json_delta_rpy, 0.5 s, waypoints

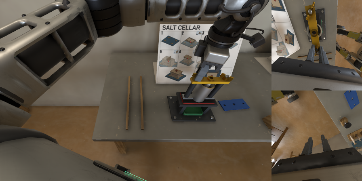R 299 -306 283, -5 -34 -94, 99 -15 0, 29. L 454 -80 226, 0 0 -100, -100 3 0, 15. Base. Head 20 52. Camera 110 26 508, 58 21 -79, 34 -94 0

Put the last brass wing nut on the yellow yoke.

{"right": {"position": {"x": 0.2, "y": -0.1, "z": 0.0}, "rotation": {"roll": 0.0, "pitch": -0.1, "yaw": 0.0}}, "left": {"position": {"x": 0.2, "y": -0.9, "z": -1.0}, "rotation": {"roll": 0.0, "pitch": 0.0, "yaw": -18.1}, "grip": 0.36}, "head": {"pan": -0.1, "tilt": 0.0}}
